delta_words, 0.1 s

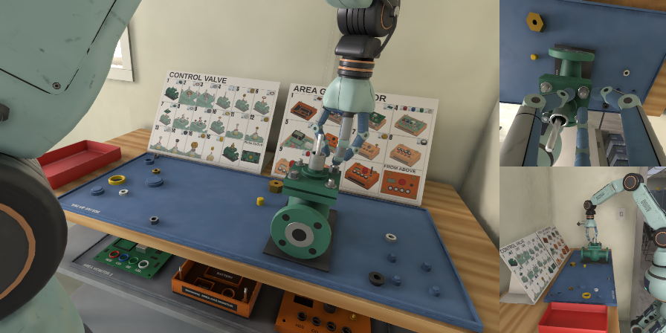R 188 195 520, -1 100 0, 74 1 -67, 29, tips 0 -22 146, 20 11 146, -19 11 146. Base. Camera 1238, 3 41 91, 100 -6 0

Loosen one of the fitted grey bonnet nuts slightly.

R right 1 down 6 near 1 ccw 1 open 1t500500500i500500500m500500500 B500500500
